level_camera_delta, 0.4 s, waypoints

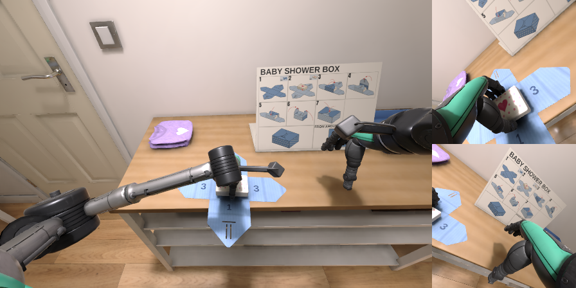R 273 321 277, 0 100 0, 9 0 100, 96, tips 15 -12 123, 21 106 124, 4 106 125, -13 107 122, -28 104 102. L 30 442 318, 0 100 0, -9 0 -100, 58, tips 16 -2 124, 21 -75 126, 4 -75 125, -13 -75 121, -28 -74 109. Base. Camera 469, -3 66 75, 100 5 0

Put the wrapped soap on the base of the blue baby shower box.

R500500500t500500500i500500500m500500500r500500500l500500500 L500502499500500500485t499487500i500508499m500502499r500501500l501501500 B500500500
